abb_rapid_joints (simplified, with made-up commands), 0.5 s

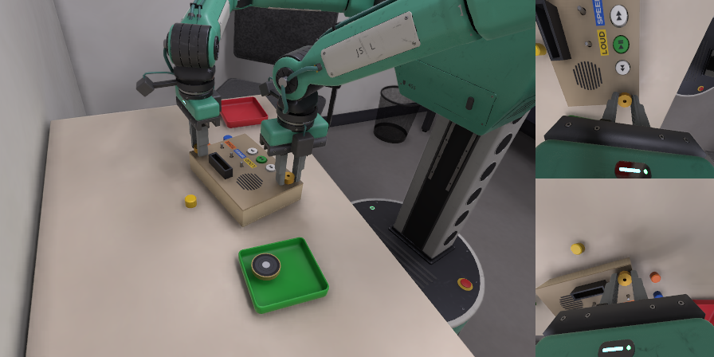R joints 90 37 -94 90 90 -86 -123, 645 -192 66, 1 0 -100, -6 -100 0, 23. L joints 119 5 -129 98 119 -55 151, 541 -19 65, 0 0 -100, -98 20 0, 23. Torso joints 499. Base. Camera 902 397 506, -46 -62 -63, -83 56 6
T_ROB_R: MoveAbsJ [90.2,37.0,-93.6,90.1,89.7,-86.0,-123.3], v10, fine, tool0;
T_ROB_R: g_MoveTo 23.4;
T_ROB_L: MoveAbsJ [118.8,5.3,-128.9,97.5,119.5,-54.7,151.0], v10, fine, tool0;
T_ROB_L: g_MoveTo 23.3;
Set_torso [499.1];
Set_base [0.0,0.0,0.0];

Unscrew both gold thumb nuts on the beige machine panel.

T_ROB_R: MoveAbsJ [90.2,36.9,-93.6,90.1,89.5,-86.2,-85.5], v10, fine, tool0;
T_ROB_R: g_MoveTo 38.4;
T_ROB_L: MoveAbsJ [114.9,8.0,-124.1,97.4,114.1,-59.2,115.7], v40, fine, tool0;
T_ROB_L: g_MoveTo 38.3;
Set_base [0.0,0.1,0.0];
